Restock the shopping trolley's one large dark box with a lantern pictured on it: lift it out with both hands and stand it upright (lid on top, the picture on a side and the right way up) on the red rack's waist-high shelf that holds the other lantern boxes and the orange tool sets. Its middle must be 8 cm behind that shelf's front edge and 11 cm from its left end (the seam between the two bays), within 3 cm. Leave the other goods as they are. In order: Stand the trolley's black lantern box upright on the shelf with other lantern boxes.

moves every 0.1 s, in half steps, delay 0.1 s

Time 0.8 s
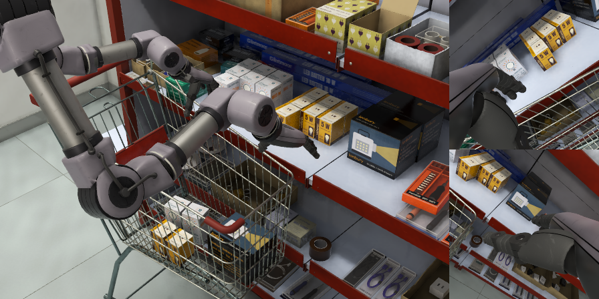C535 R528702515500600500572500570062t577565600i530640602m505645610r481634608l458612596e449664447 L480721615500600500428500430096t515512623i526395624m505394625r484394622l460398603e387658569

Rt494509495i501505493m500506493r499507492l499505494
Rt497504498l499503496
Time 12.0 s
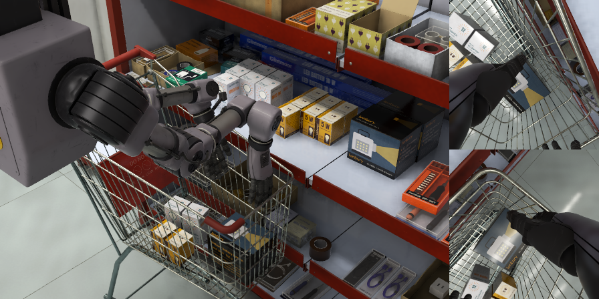C535 R510759580442569544547572448040t568588587i530638602m505648607r480640603l457618590e472690512 L503756596569538438528407475028t556396574i530360601m505347602r480355597l456381589e425683563

R500544500e500544500 L500544500e500544500
R500546500e500544500 L500544500e500544500
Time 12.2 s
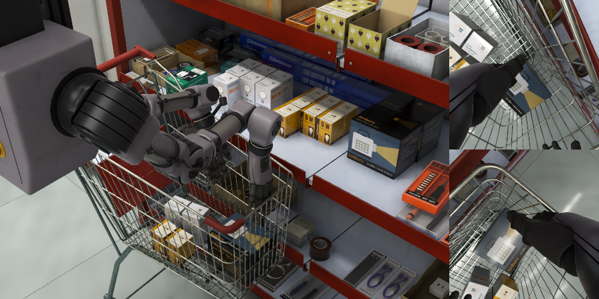C535 R510763580442569544547572448040t568588587i530638602m505648608r480640603l457618590e472695512 L503761596569538438528407475028t556396574i530360601m505347602r480355597l456381589e425688563

R500542500e500544500 L500540500e499546498
R500542500e500544500 L500542500e500544500
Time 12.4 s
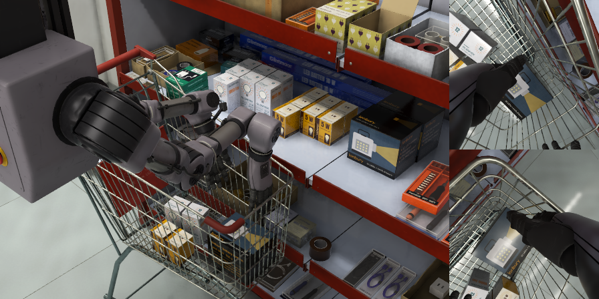C535 R510768580442569544547572448040t568588587i530638602m505648608r480640603l457618590e472699512 L503765596569538438528407475028t556396574i530360601m505347602r480355597l456381589e425693563

R500544500e500544500 L500544500e500544500
R500544500e500544500 L500544500e500544500
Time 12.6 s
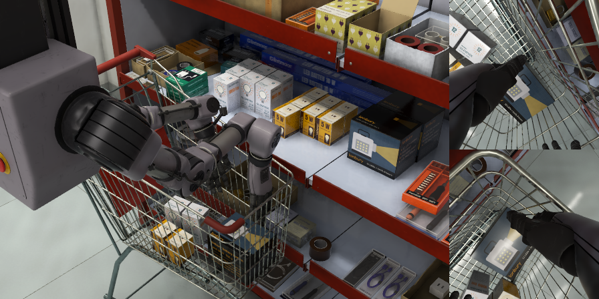C535 R510772580442569544547572448040t568588587i530638602m505648608r480640603l457618590e472704512 L503770596569538438528407475028t556396574i530360601m505347602r480355597l456381589e425697563

R500540500e500542500 L500542500e500544500
R500542500e500544500 L500544500e500542500
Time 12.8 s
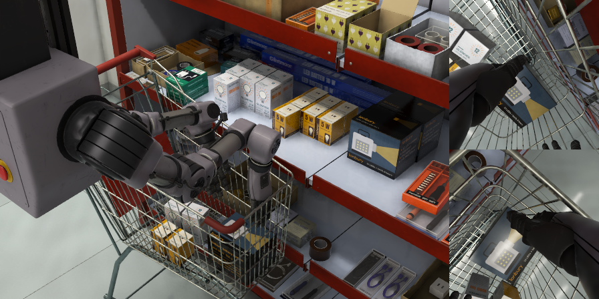C535 R510777580442569544547572448040t568588587i530638602m505648608r480640603l457618590e472708512 L503774596569538438528407475028t556396574i530360601m505347602r480355597l456381589e425702563

R500542500e500544500 L500544500e500544500
R500544500e500544500 L500544500e500544500
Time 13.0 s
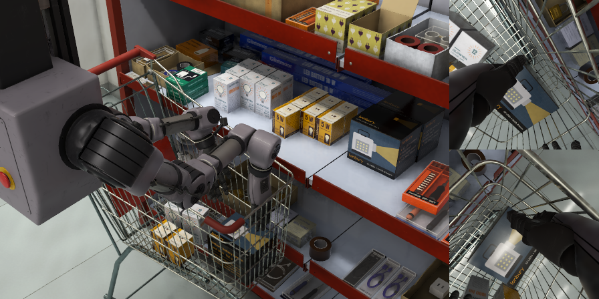C535 R510781580442569544547572448040t568588587i530638602m505648608r480640603l457618590e472713512 L503779596569538438528407475028t556396574i530360601m505347602r480355597l456381589e425706563

R500542500e500544500 L500542500e500544500
R502544499e500544500 L500542500e500544500
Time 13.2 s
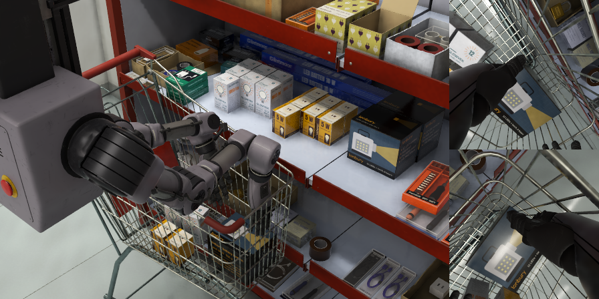C535 R510786580442569544547572448040t568588587i530638602m505648608r480640603l457618590e472717512 L503783596569538438528407475028t556396574i530360601m505347602r480355597l456381589e425711563

R502542499e500544500 L500540500e499546498
R502536499e499544498 L500536500e498548497
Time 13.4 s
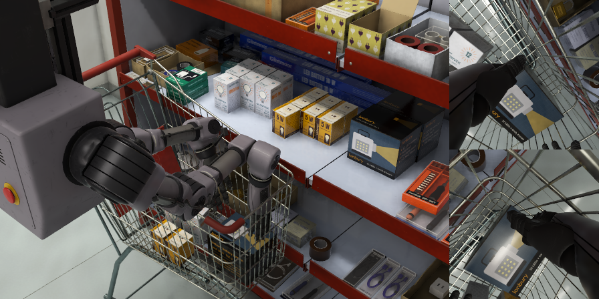C535 R510790580442569544547572448040t568588587i530638602m505648608r480640603l457618590e472722512 L503788597569538438528407475028t556396574i530360601m505347602r480355597l456381589e425715563

R502528499e497542499 L502528499e497546492
R502520499e499528498 L502520499e499532496
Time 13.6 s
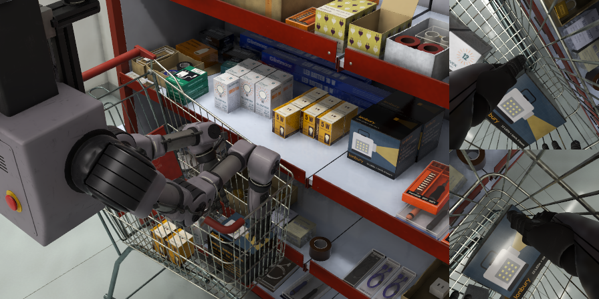C535 R510794580442569544547572448040t568588587i530638602m505648608r480640603l457618590e472726512 L503792597569538438528407475028t556396574i530360601m505347602r480355597l456381589e424720563

Le499514498
hold
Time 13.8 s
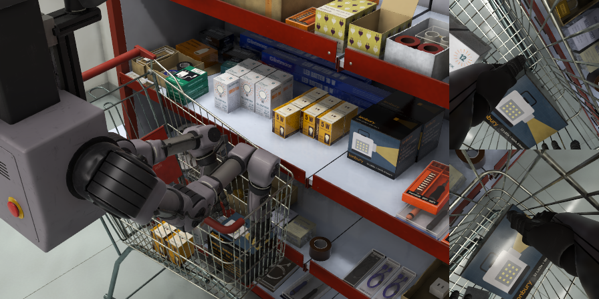C535 R510796580442569544547572448040t568588587i530638602m505647609r480640603l457618590e472730512 L503794597569538438529407475028t556396574i530360601m505347602r480355597l456381589e424724562

hold
hold
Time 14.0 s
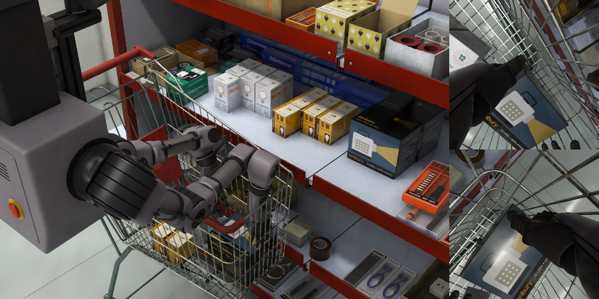C535 R510796580442569544547572448040t568588587i530638602m505647609r480640603l457618590e472730512 L503794597569538438528407475028t556396574i530360601m505347602r480355597l456381589e424725562

hold
R502504499499500498500 L500502500
R503508501495500496500m500502498 L500504500
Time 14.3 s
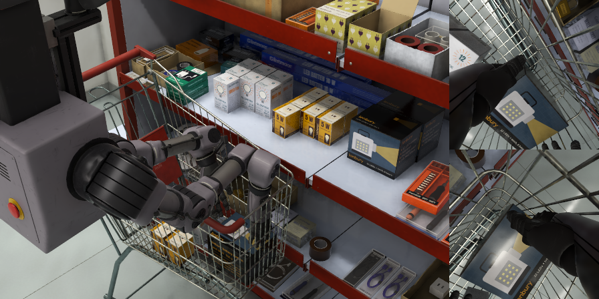C535 R510797580443569544547572448040t568588587i530638602m505647609r480640603l457618590e472730512 L503794597569538438528407475028t556396574i530360601m505347602r480355597l456381589e424725562

R502510503493498493500 L500504500
R503510505492498491500 L500504500
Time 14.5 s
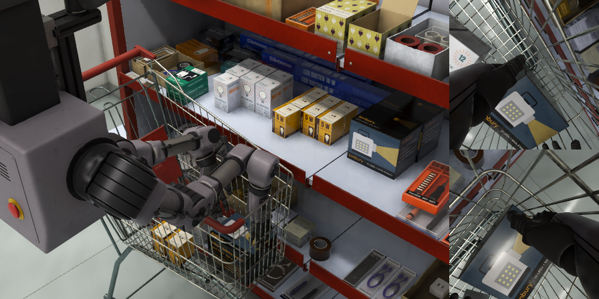C535 R510798581444571542548570447040t568588587i530638602m505647609r480640603l457618590e472730512 L503795597569538438528407475028t556396574i530360601m505347602r480355597l456381589e424724562

R503508505493500493500 L500504500
R503510505494500494500 L500506500502500499500
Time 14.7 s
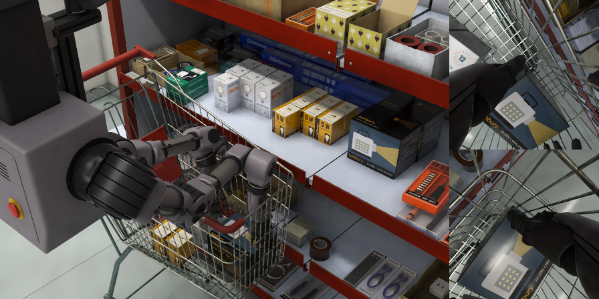C535 R510799581446574540550567445040t568588587i530638602m505647609r480640603l457618590e472728514 L503795597569538438528407475028t556396574i530360601m505347602r480355597l456381589e424724562

R502510503496498493500
R503510501496498493500 L499506498
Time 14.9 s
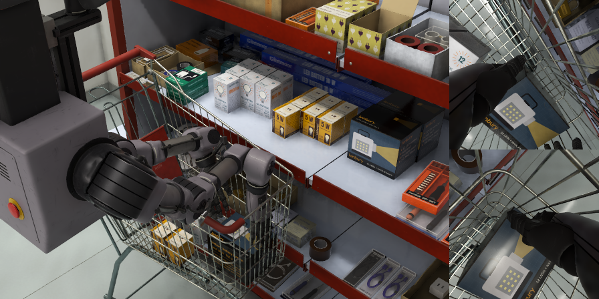C535 R510800582447576538551565444040t568588587i530638602m505647609r480640603l457618590e472727515 L503795597569538438528407474028t556396574i530360601m505347602r480355597l456381589e424724562

R502512499m500503497 L499506498
R503514498 L500508500
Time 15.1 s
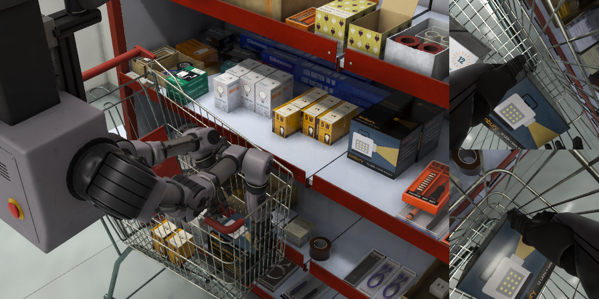C535 R510801582448577537553563443039t568588587i530638602m505647609r480640603l457618590e472726516 L502796597569538438528407474028t556396574i530360601m505347602r480355597l456381589e424725562

R502512499501500502500m500503496 L500506500
R498508501502500503500 L498508501502502499500
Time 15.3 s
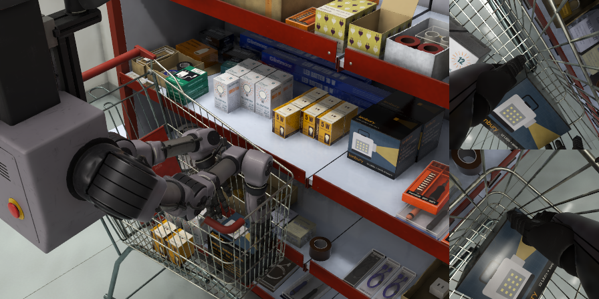C535 R510802582448577537553563443040t568588587i530638602m505647609r480640603l457618590e473725516 L502797597569538438528407474028t556396574i530360601m505347602r480355597l456381589e424724563

R495502503503500505500 L497510499
R493500504505500504500m500503497 L497510499
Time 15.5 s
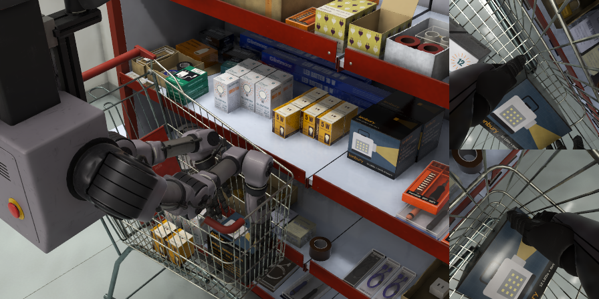C535 R510802583448577537552564443040t568588587i530638602m505648607r480640603l457618590e473725517 L502798597568538438527408474028t556396574i530360601m505347602r480355597l456381589e424724563

R492498506506500506500 L499510498
R491498508506500506500m500501500 L497508499502500499500
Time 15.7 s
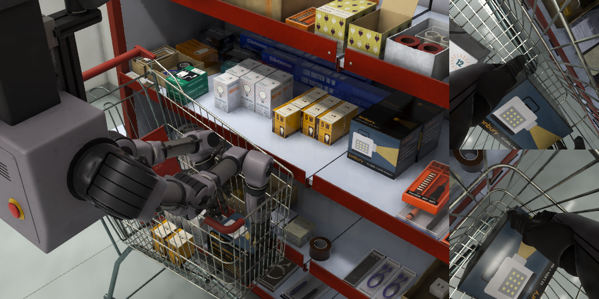C535 R510802583447576539552565444042t568588587i530639601m505650605r480640603l457618590e473725517 L502799597568538438527407474028t556396574i530360601m505347602r480355597l456381589e424724564

R489498509504500507500m500499502 L497508499
R488498511506502508500i500498502m500497504 L496508498
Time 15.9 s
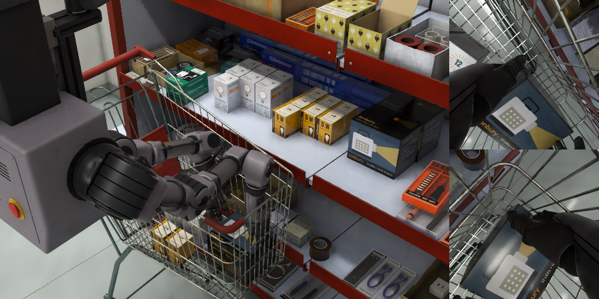C535 R509802584446574540551566445043t568588587i530639601m505653602r480640603l457618590e473725516 L502799597569538438527407473028t556396574i530360601m505347602r480355597l456381589e424723564

R488498511507502507500m500495506 L497506499
R489498509507500507500m500494507 L497508499502500499500
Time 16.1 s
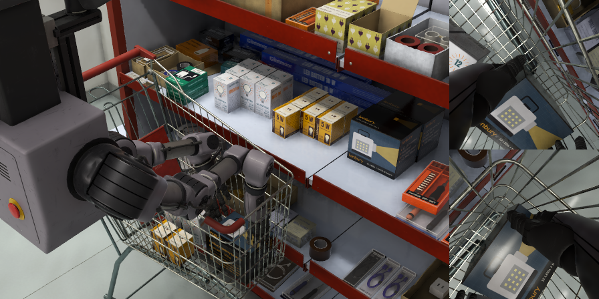C535 R508801585445572541549568446043t568588587i530639602m505653603r480640603l457618590e473725517 L502800597569538438527408473028t556396574i530360601m505347602r480355597l456381589e424724564

R490498507m500493507 L497510499
R497500502m500494506 L496510498
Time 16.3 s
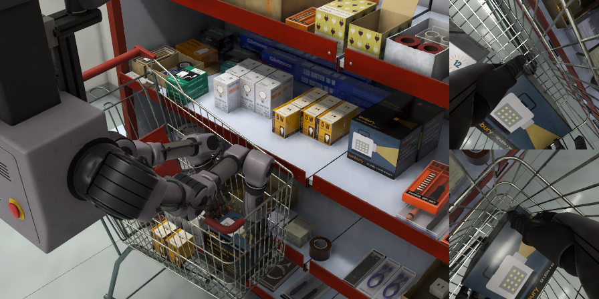C535 R507801585443571542548570447041t568588587i530637603m505651606r480640603l457618590e473725516 L501801597569538438526408472028t556396574i530360601m505347602r480355597l456381589e424724564

R506504498i500500501m500503496r500499501l500499501 L497506499
R509506496502500499500i500501500m500498502 L499506498502500499500
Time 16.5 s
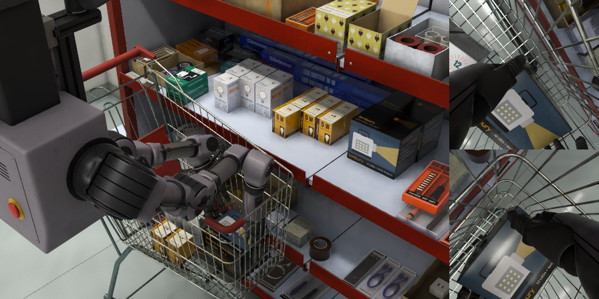C535 R507801586443570543547571447039t568588587i529636604m505648608r480640603l457618590e473725516 L501802596569538438526408472028t556396574i530360601m505347602r480355597l456381589e424724564

R508510494 L499506498
R506514494502500496500i500501498m500498502r500498502l500499501 L499508498
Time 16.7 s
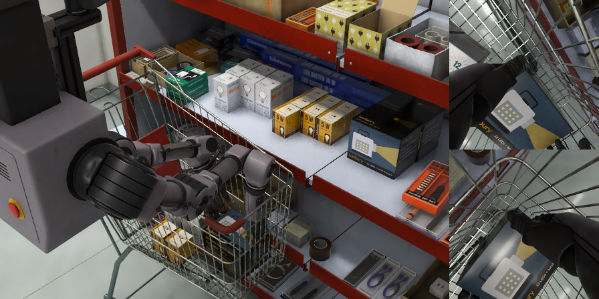C535 R508801585444571543548570447039t568588587i529635607m505649607r481639604l457617591e473725516 L501802596569538438526408472028t556396574i530360601m505347602r480355597l456381589e424724564

R499500498500500500500i501505495m500501498r500499501l500499500 L500498500
R496496501501500502500i500503497m500500499r500498502l500499501
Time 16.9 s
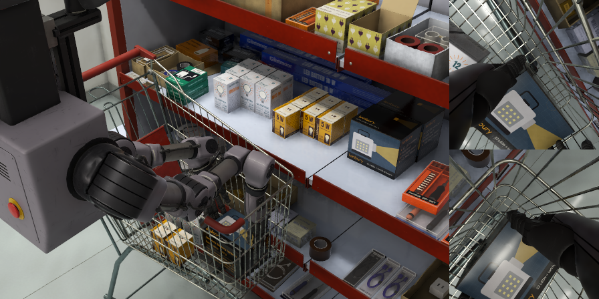C535 R508802585445572543549569447036t568588587i529632609m505647609r481638605l457617591e473725516 L501803596569538438526408472028t556396574i530360601m505347602r480355597l456381589e424724564

R498498501t498502499i500498501m500498502r500497502l500498502
Rt497502499i499494505m500496504r500497503l501497503
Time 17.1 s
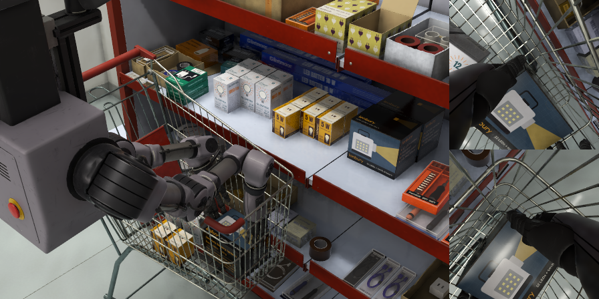C535 R508801585445571543548570447039t568588587i529636605m505648608r481637605l457616591e473725516 L501802596569538438526408472028t556396574i530360601m505347602r480355597l456381589e423725563

Rt497502499m500496504r500497503
Rt497502499r500496503
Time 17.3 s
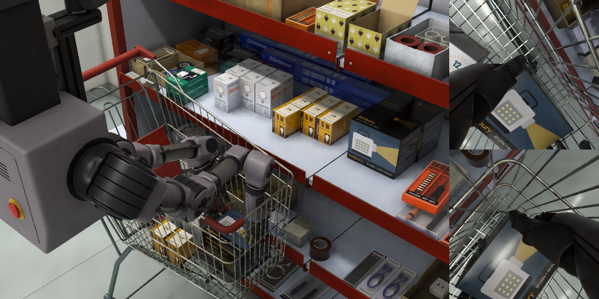C535 R508801585444571543548570447034t566590586i529633608m505645611r481635607l458614594e473726516 L501802596569538438526408472028t556396574i530360601m505347602r480355597l456381589e423725563

Rt503498501i500503497m500499501r500501499l500501499 L500502500
R495500503503500501500 L500504500
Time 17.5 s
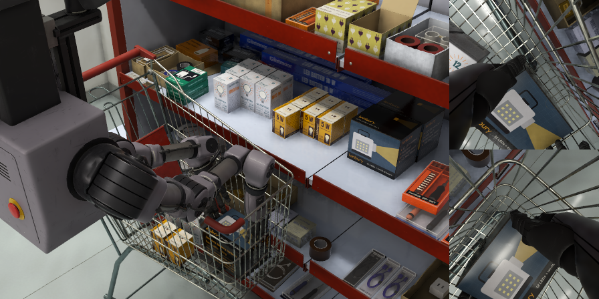C535 R508801585444571543549570447032t565591585i529632608m505644611r481632609l458613594e473726516 L501802596569538438526408472028t556396574i530360601m505347602r480355597l456381589e423725563

R493500504502500503500i500504496 L498504501
R497500502 L497504499503500501500
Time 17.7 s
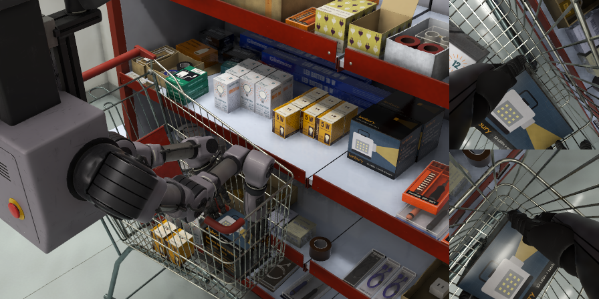C535 R508801585444571543549570448036t568588587i529634606m505646610r481635607l457614593e472726516 L501803596569538438526408472028t556396574i530360601m505347602r480355597l456381589e424724563

R504502499 L497504499
R507502496m500496503 L499504498
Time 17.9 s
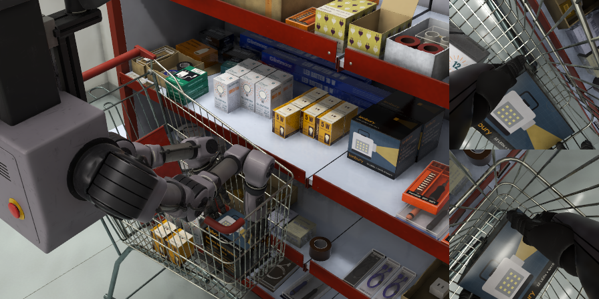C535 R508801586444570543548570448038t569588587i529635605m505646610r481636607l457615593e473726516 L501803596569539439526408471028t556396574i530360601m505347602r480355597l456381589e423725563

R508502494500500500500 L497506499
R508504494i500499502m500499501r500499501
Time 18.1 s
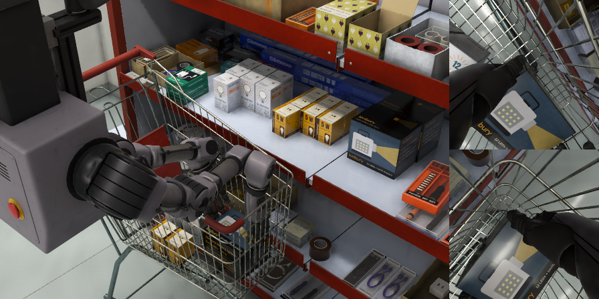C535 R509801585444570543548571448037t569588587i529636604m505644612r481636607l457615593e473725516 L501804596569539439526408471028t556396574i530360601m505347602r480355597l456381589e423725563

R507508496502500496500i500498502m500499501 L499504498
R505510497504500495500m500500501 L499504498
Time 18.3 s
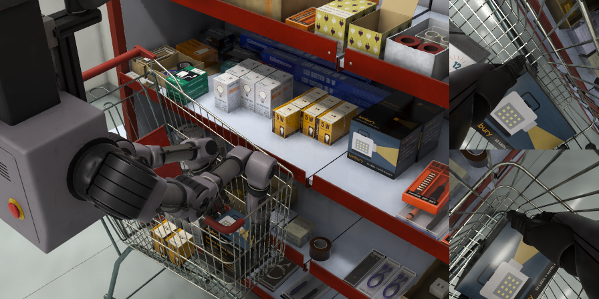C535 R509802584444570543548570448036t569588587i529636605m505643612r481635607l457615593e474726515 L500804596569539439526408471028t556396574i530360601m505347602r480355597l456381589e423725563

R501510497504500495500m500499501l500499501 L499506498502498499500
R501510497504500495500i500499501
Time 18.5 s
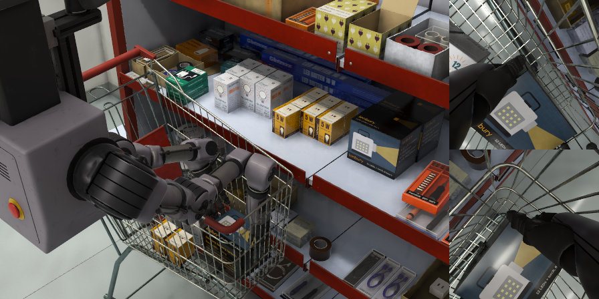C535 R510803584445571544549570449035t569588587i529634606m505643613r481635608l457615593e473727515 L500805596569539439526408471028t556396574i530360601m505347602r480355597l456381589e423725563

R500512500504500495500m500501499 L499504498
R500514500504500495500m500501499 L500504500
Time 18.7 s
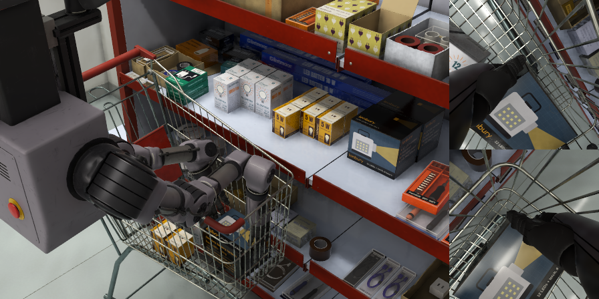C535 R510804584446571545551570450035t569588587i529634607m505642613r481635608l458614594e472728514 L500805596570539440526408470028t556396574i530360601m505347602r480355597l456381589e423726562

R500512500505500497500t499500500m500499500r500499500l500499501 L500504500
R502512499505500497500t499501500i500499501m500497502r500498501 L499504498
